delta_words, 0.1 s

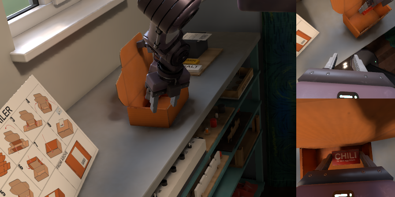R -77 710 1525, -36 92 14, 36 0 93, 87. L -41 623 1232, -21 91 36, 90 4 44, 53. Base. Camera 774, -6 44 90, 99 14 0

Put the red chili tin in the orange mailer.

R left 5 down 21 away 3 tipaway 0 close 10 L right 1 away 1 B500500500
